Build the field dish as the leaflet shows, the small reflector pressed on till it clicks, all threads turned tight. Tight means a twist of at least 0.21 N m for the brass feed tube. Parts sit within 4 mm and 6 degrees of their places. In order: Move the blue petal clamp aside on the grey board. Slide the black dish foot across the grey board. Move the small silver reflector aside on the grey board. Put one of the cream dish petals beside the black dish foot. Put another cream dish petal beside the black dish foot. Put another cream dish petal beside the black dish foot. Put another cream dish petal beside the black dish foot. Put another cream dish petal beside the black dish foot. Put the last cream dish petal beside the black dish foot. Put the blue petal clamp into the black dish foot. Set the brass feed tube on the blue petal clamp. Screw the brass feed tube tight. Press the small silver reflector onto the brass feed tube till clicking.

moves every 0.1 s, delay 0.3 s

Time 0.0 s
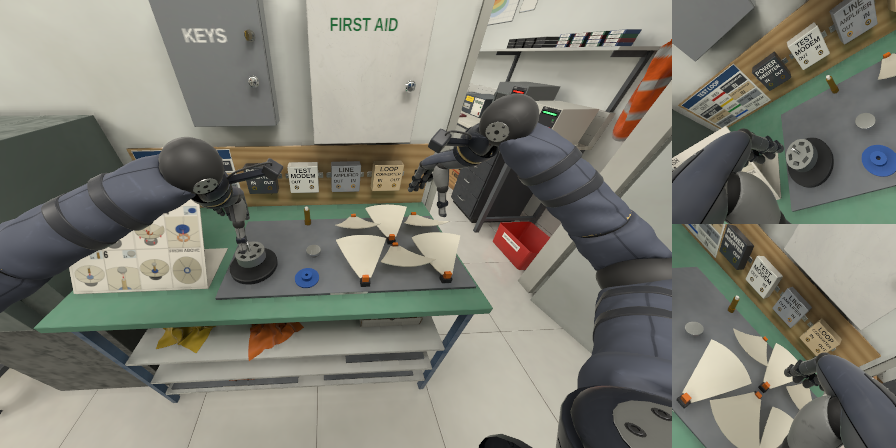C537 R557571368500600500469500595096t515488623i521606624m504606625r487607622l472604602e617568305 L451580347500600500531500405096t515512623i521394624m504394625r487393622l472396602e394556279

hold
B500500497
B500500491
B500500481
B500500471
R502500500 L502500500 B500500462
R503500499 B500500453
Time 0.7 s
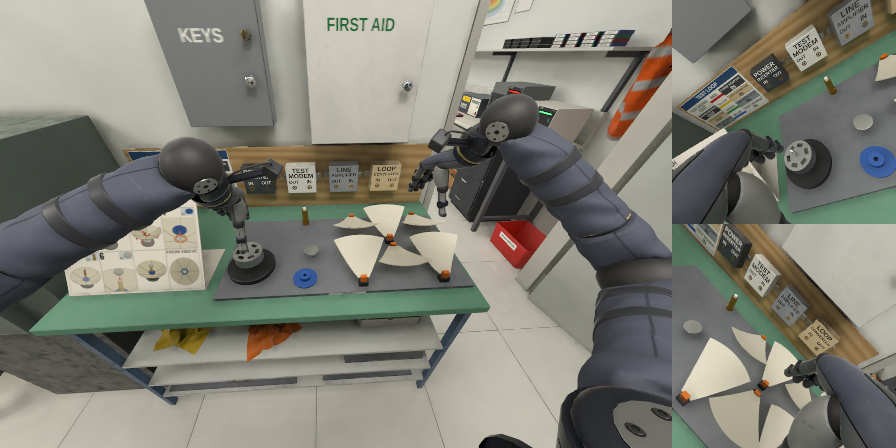C537 R557571368500600500469500595096t515488623i521606624m504606625r487607622l472604602e617568306 L451580347500600500531500405096t515512623i521394624m504394625r487393622l472396602e394556279

B500500446
L501499500 B500500439
B500500433
L501500500 B500500428
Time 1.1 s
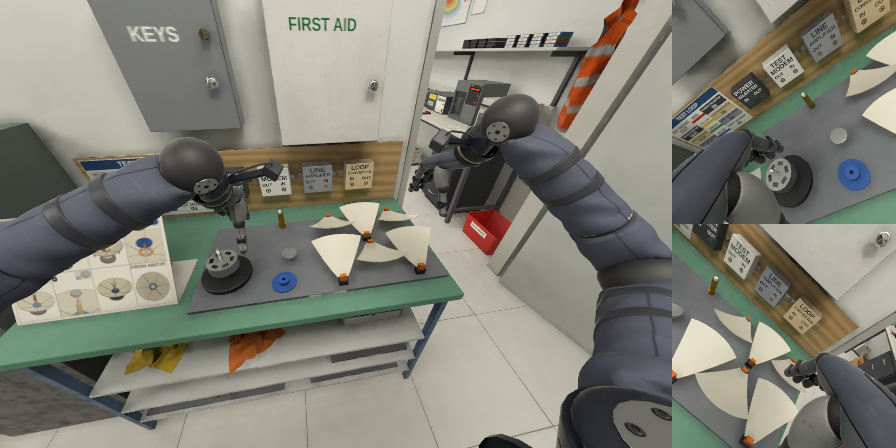C537 R557571367500600500469500595096t515488623i521606624m504606625r487607622l472604602e616568307 L451580347500600500531500405096t515512623i521394624m504394625r487393622l472396602e393556277

R501500500 B500500424
B500500421
B500500419
B500500418
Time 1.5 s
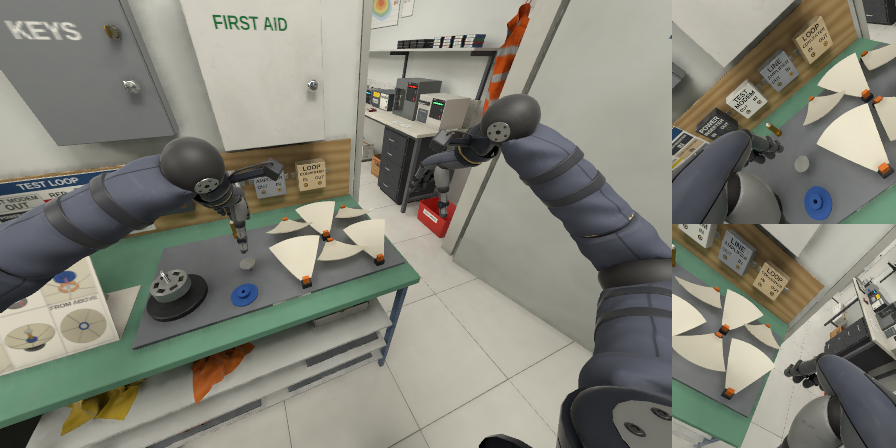C537 R557571367500600500469500595096t515488623i521606624m504606625r487607622l472604602e615568308 L451580348500600500531500405096t515512623i521394624m504394625r487393622l472396602e393556276

B500500418
B500500420
B500500423
B500500427
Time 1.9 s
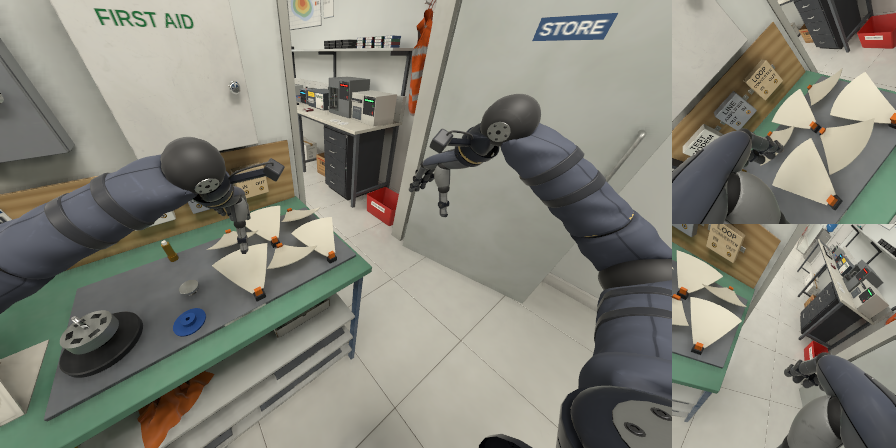C537 R557571367500600500469500595096t515488623i521606624m504606625r487607622l472604602e615568308 L451580348500600500531500405096t515512623i521394624m504394625r487393622l472396602e393556276

B500500431
B500500437
B500500444
B500500452
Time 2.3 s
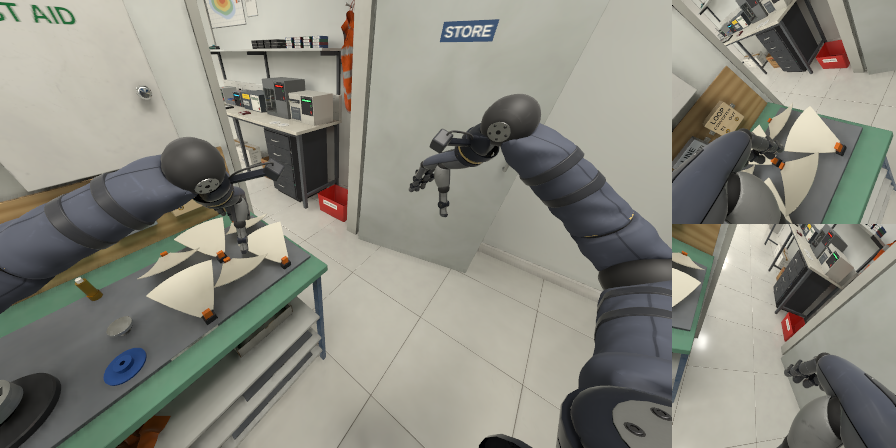C537 R557571367500600500469500595096t515488623i521606624m504606625r487607622l472604602e615568307 L451580348500600500531500405096t515512623i521394624m504394625r487393622l472396602e393556277

B500500460
B500500469
R498499500 L498500499 B500500478
B500500487
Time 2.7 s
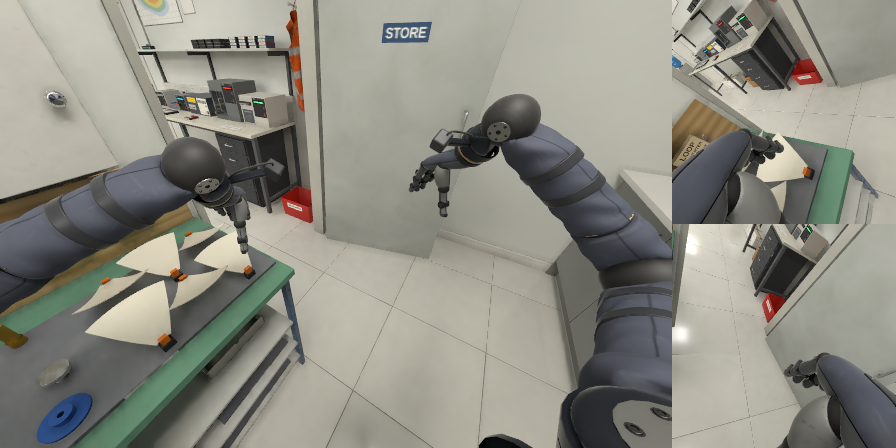C537 R557571367500600500469500595096t515488623i521606624m504606625r487607622l472604602e616568306 L451580348500600500531500405096t515512623i521394624m504394625r487393622l472396602e394556278

R497500500 L498500499 B502500495
R498500500 B509500500
B520500501
B533500500
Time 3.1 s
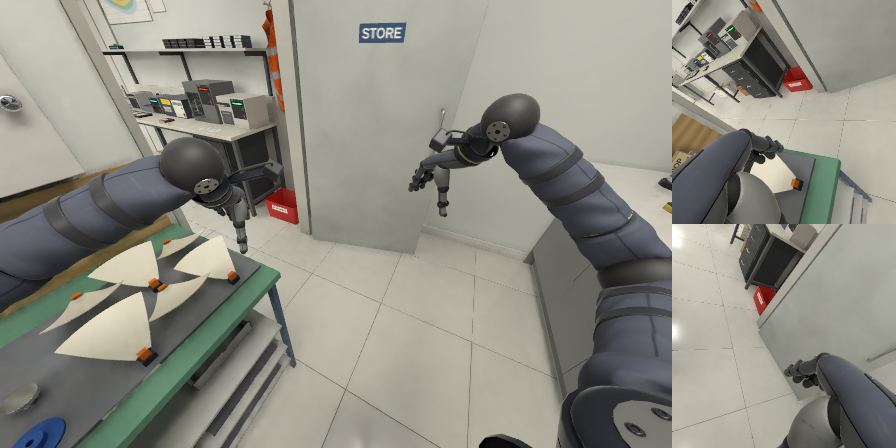C537 R557571368500600500469500595096t515488623i521606624m504606625r487607622l472604602e617568305 L451580347500600500531500405096t515512623i521394624m504394625r487393622l472396602e394556279

B544500500
B552500500
B558500500
B563500500
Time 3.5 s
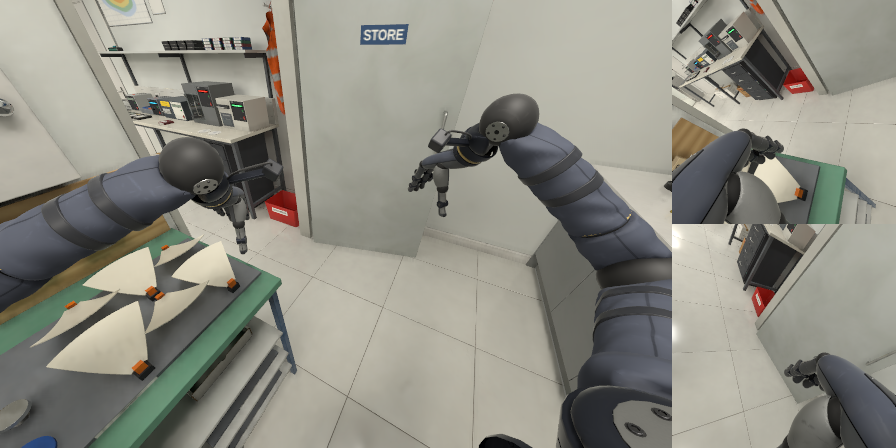C537 R557570368500600501469499595096t515488623i521606624m504606625r487607622l472604602e618568304 L451580348500600500531501405096t515512623i521394624m504394625r487393622l472396602e395556278

B565500499
B563500499
B560500499
B554500500
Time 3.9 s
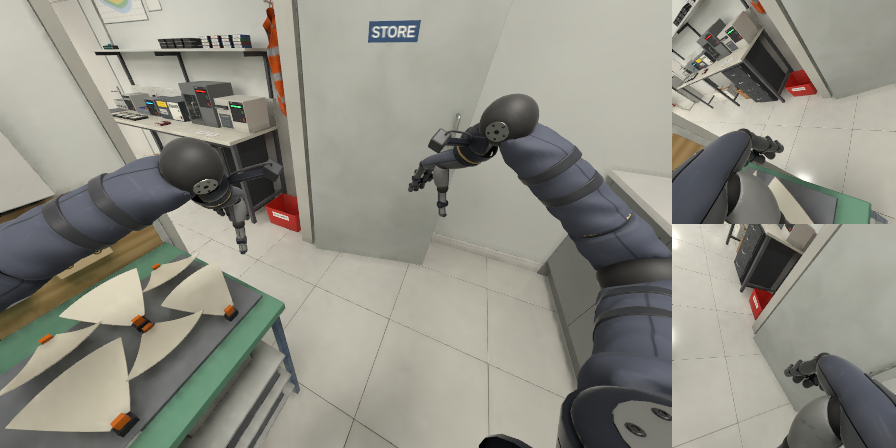C537 R557571368500600500469500595096t515488623i521606624m504606625r487607622l472604602e618568302 L451580347500600500531500405096t515512623i521394624m504394625r487393622l472396602e395556276

B547500500
B537500500
B525500500
B513500500
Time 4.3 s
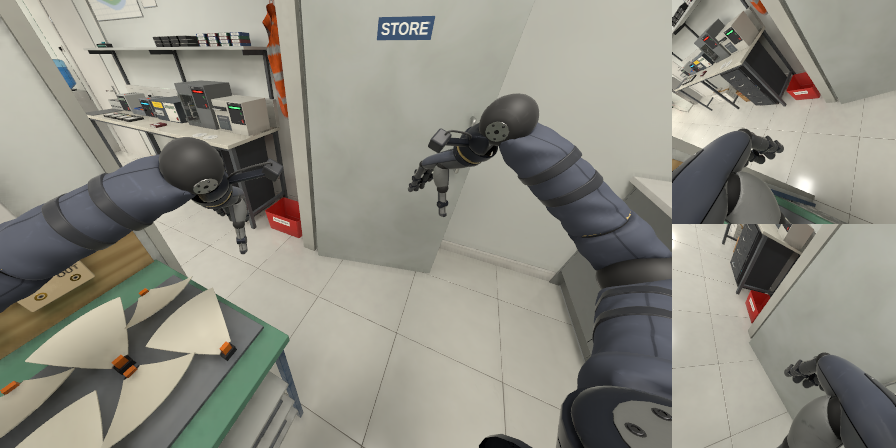C537 R557571367500600500469500595096t515488623i521606624m504606625r487607622l472604602e618568302 L451580347500600500531500405096t515512623i521394624m504394625r487393622l472396602e395556276

B504500502
B499500508
B499500517
B500500526
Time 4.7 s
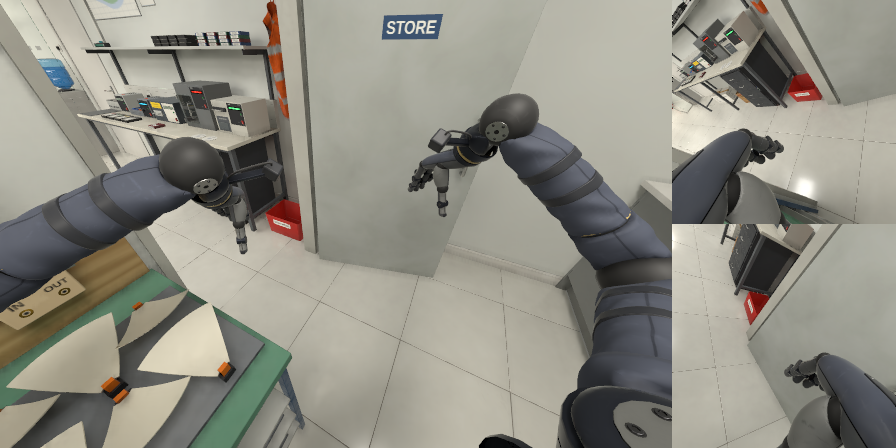C537 R557571367500600500469500595096t515488623i521606624m504606625r487607622l472604602e618568304 L451581347500600500531500405096t515512623i521394624m504394625r487393622l472396602e395556278

R497501502 L497501502 B500500534
B500500541
B500500549
R499499498 L499499498 B500500555
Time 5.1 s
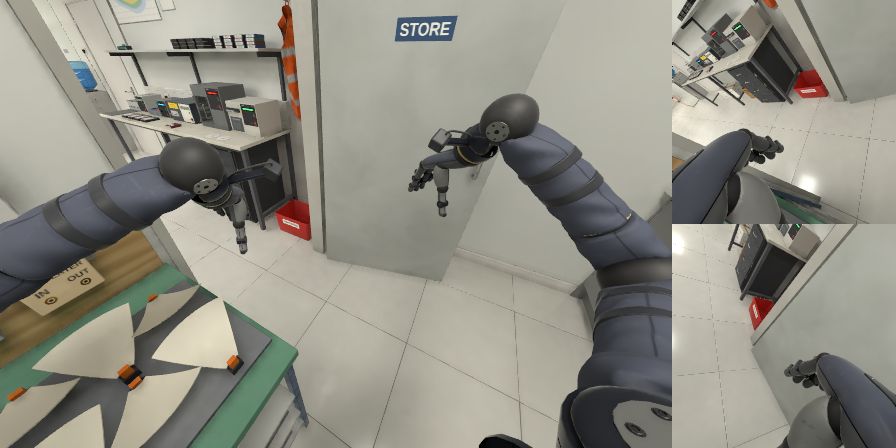C537 R557571368500600500469500595096t515488623i521606624m504606625r487607622l472604602e618568304 L451580347500600500531500405096t515512623i521394624m504394625r487393622l472396602e395556281

B500500561
B500500567
R499500501 L499500500 B500500572
L499500499 B500500575
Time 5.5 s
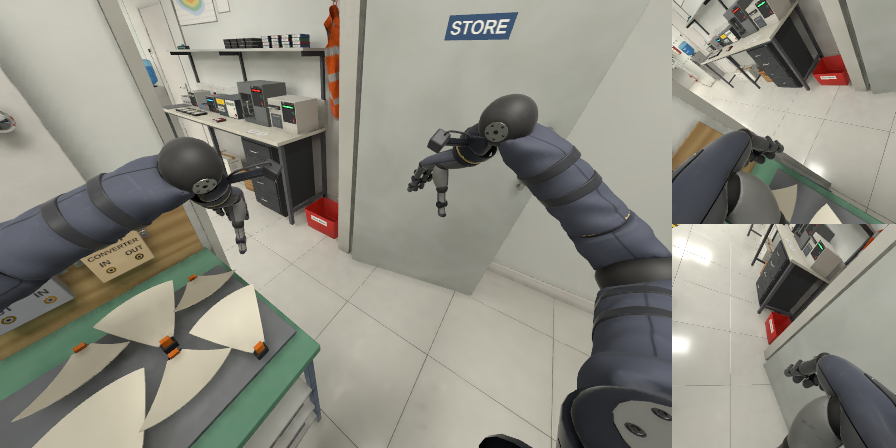C537 R556571368500600500469500595096t515488623i521606624m504606625r487607622l472604602e619568303 L450580347500600500531500405096t515512623i521394624m504394625r487393622l472396602e395556282

R499499499 B500500578
B500500581
B500500583
B500500584
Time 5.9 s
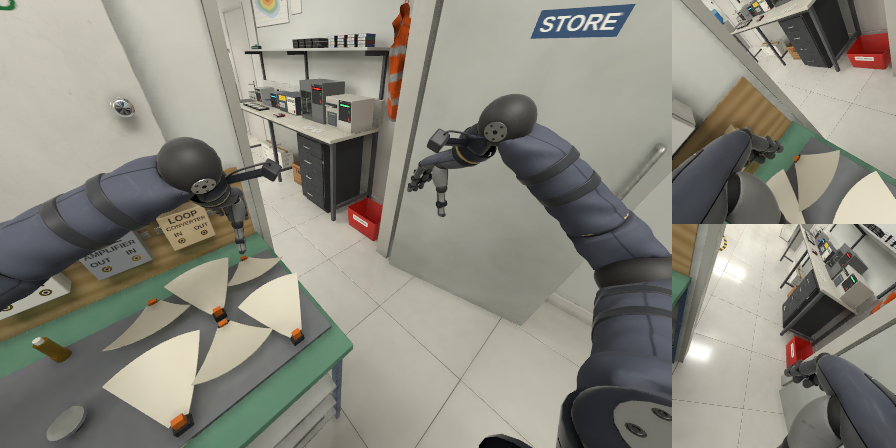C537 R556571368500600500469500595096t515488623i521606624m504606625r487607622l472604602e619568302 L450580347500600500531500405096t515512623i521394624m504394625r487393622l472396602e396556282

B500500583
B500500582
B500500580
B500500577
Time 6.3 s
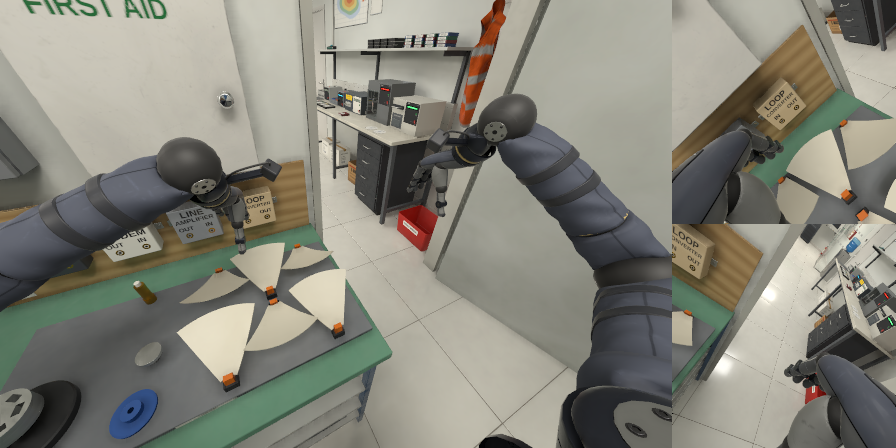C537 R556571368500600500469500595096t515488623i521606624m504606625r487607622l472604602e617568305 L450580347500600500531500405096t515512623i521394624m504394625r487393622l472396602e394556279

B500500573
B500500569
B500500564
B500500558
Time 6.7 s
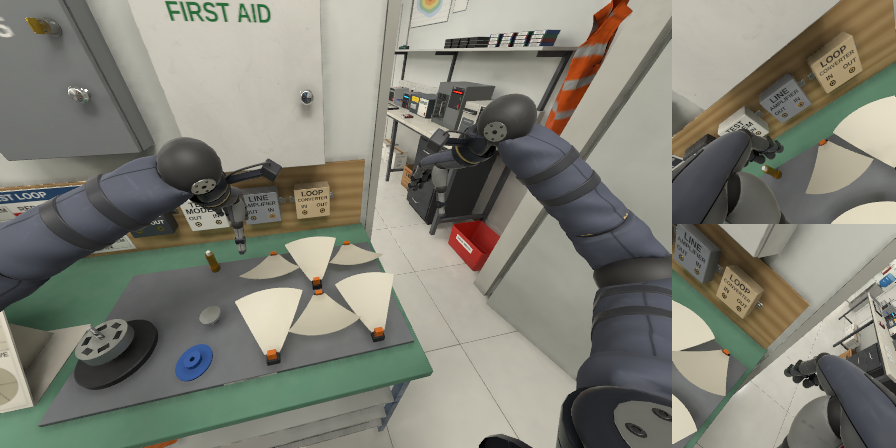C537 R556571368500600500469500595096t515488623i521606624m504606625r487607622l472604602e619568302 L450580347500600500531500405096t515512623i521394624m504394625r487393622l472396602e396556282

B500500551
B500500544
R502500499 B500500536
L502500500 B500500529
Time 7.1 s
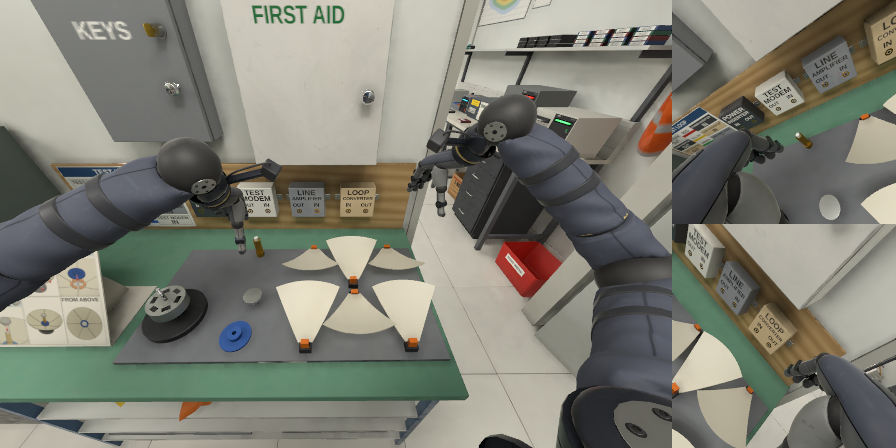C537 R556571368500600500469500595096t515488623i521606624m504606625r487607622l472604602e619568303 L450580347500600500531500405096t515512623i521394624m504394625r487393622l472396602e395556281

B500500520
B500500512
R502500500 L501499501
hold
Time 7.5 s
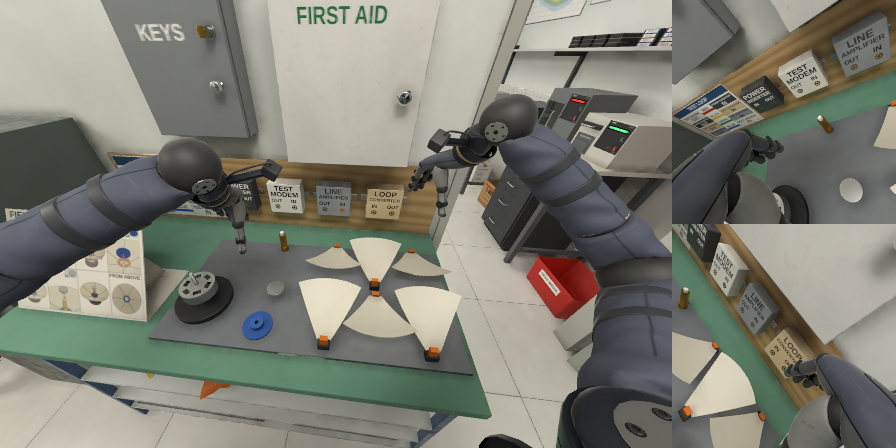C537 R556571368500600500469500595096t515488623i521606624m504606625r487607622l472604602e618568304 L451580347500600500530500405096t515512623i521394624m504394625r487393622l472396602e395556280

hold
L500500499
hold
hold
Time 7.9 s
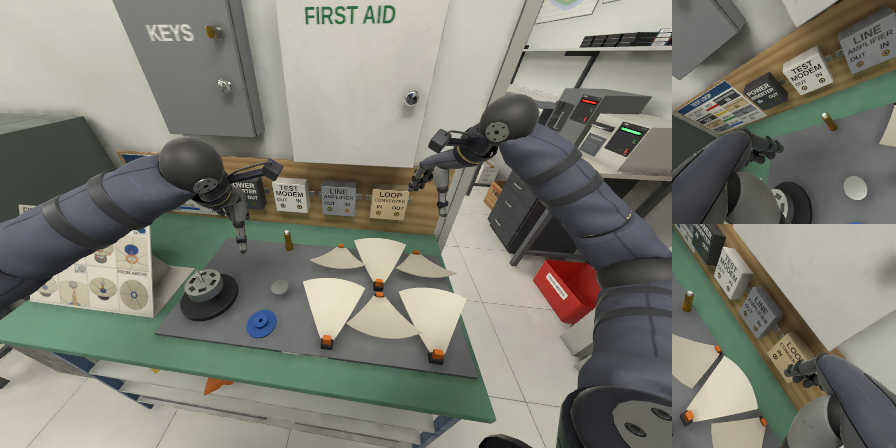C537 R557571368500600500469500595096t515488623i521606624m504606625r487607622l472604602e617568305 L451580348500600500531500405096t515512623i521394624m504394625r487393622l472396602e394556279

hold
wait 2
Li501500500r500513502l500503502
Li502500500m501500500r501546492l502524507
Li502500500m502500500r502561468l506556494
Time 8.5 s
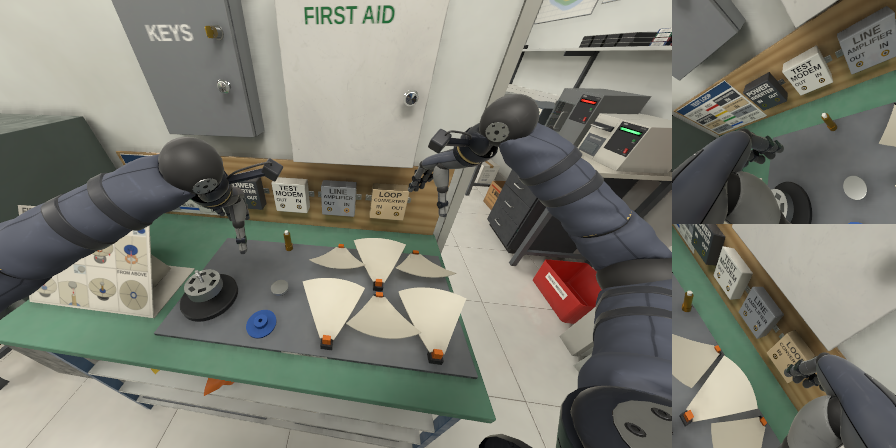C537 R557571368500600500469500595096t515488623i521606624m504606625r487607622l472604602e617568305 L451580347500600500531500405096t515512623i521394624m504394625r487393622l472396602e394556279

Lr502549450l507560465
Lr502521458l504537454
Ll501508467
Ll500499486
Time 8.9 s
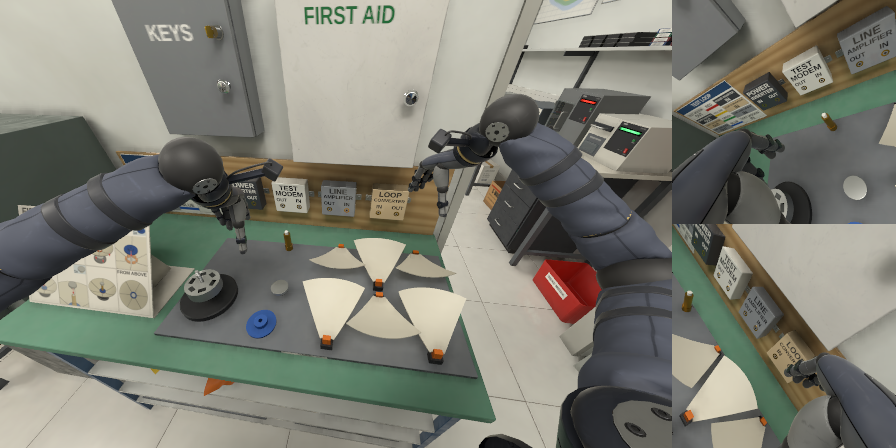C537 R557571368500600500469500595096t515488623i521606624m504606625r487607622l472604602e617568305 L451580347500600500531500405096t515512623i523395624m505394625r488450602l476440605e394556279

Lt500499501i500503501m500502500r500499495l501499495
L500504497500504500500t500490501i500513501m500510500
L500510494500510500500t500489501i500514501m500512500
L499523491500513500500t500485501i501511500m500512500
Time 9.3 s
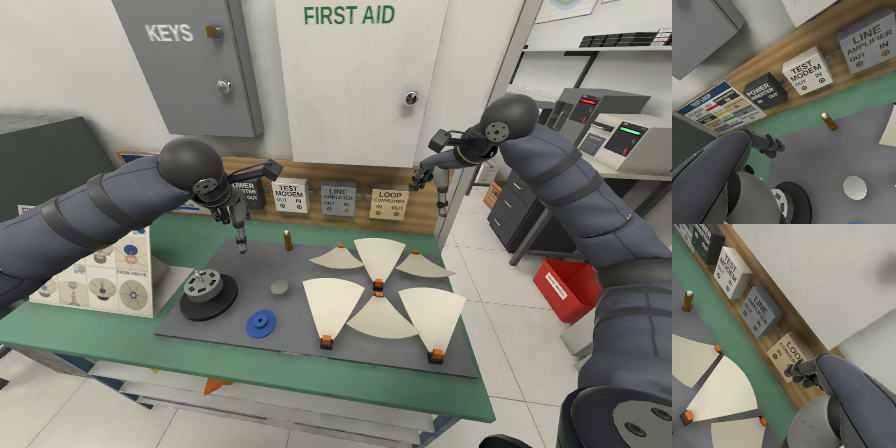C537 R557571368500600500469500595096t515488623i521606624m504606625r487607622l472604602e617568305 L451580347500600500531500405096t515512623i523395624m506394625r490461570l478461562e394556279

L499537489500515500500t500487500i501510500m500512500
L499545488500515500500t500487500i500511500m500512500
L499547488500515499500t500498500i500501500m500501500
L499547489500514499500t500487499i499505499m500506499r500500498l500500498
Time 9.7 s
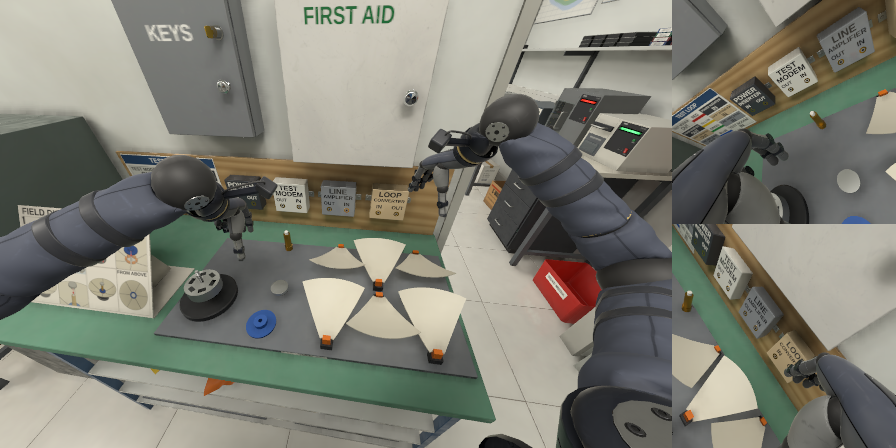C537 R557571368500600500469500595096t515488623i521606624m504606625r487607622l472604602e617568305 L451587345500600500516500401074t515498624i524410626m506408625r490460567l479461560e391559276

L500547488500514500500t500497500i500503500m500505500r500500499l500500499
L500547488500514500500t500487499i500508499m500508499r500500498l500500499
L499547489500514500500t500502500i500501500m501502500r500499500
L499545490500514500500t500503500i500499500r500500501l500500501
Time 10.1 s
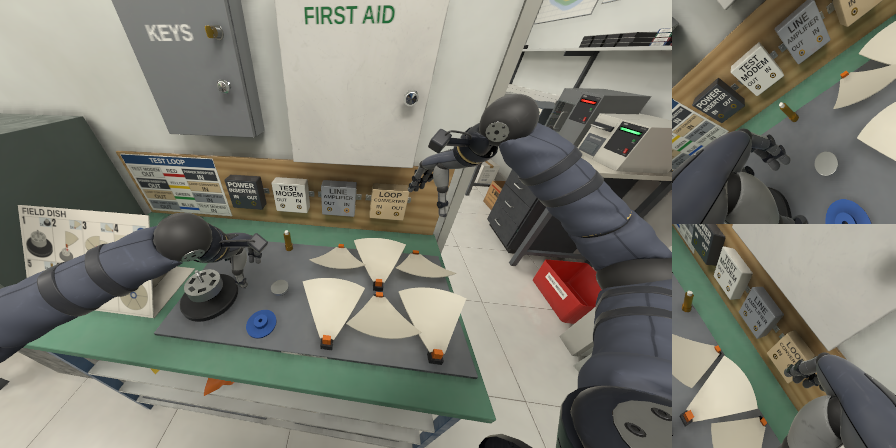C537 R557571368500600500469500595096t515488623i521606624m504606625r487607622l472604602e617568305 L450608340500600500494500400054t515486624i523418625m506416625r490460566l479461559e385570268

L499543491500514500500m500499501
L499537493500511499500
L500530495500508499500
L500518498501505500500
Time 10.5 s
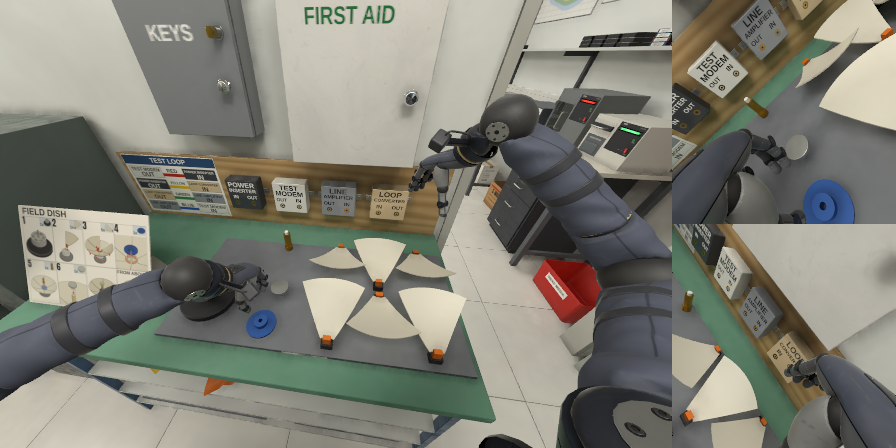C537 R557571368500600500469500595096t515488623i521606624m504606625r487607622l472604602e617568305 L450625335499600500475500403048t515484624i523421625m507420625r490460565l479461559e382579261

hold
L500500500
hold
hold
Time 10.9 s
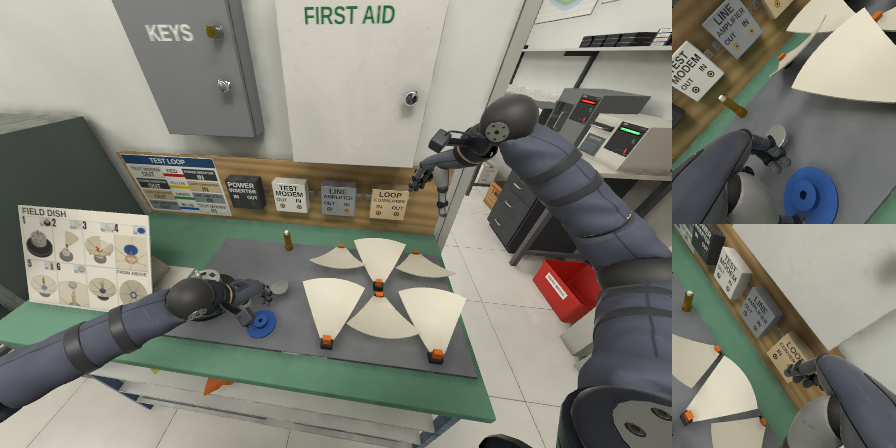C537 R557571368500600500469500595096t515488623i521606624m504606625r487607622l472604602e617568305 L450639333500600500463500407051t515486624i524420625m506420626r490460566l479461560e381583257

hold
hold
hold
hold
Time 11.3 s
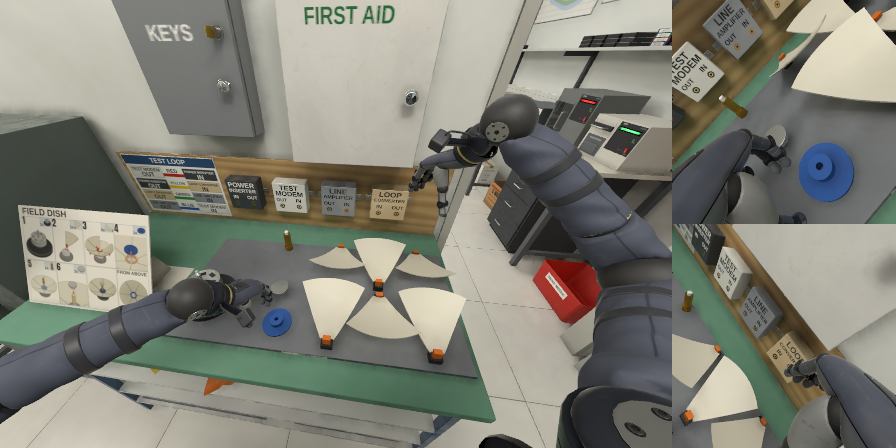C537 R557571368500600500469500595096t515488623i521606624m504606625r487607622l472604602e617568305 L450638333500600500463500407051t515486624i524420625m506420626r490460566l479461560e381584257

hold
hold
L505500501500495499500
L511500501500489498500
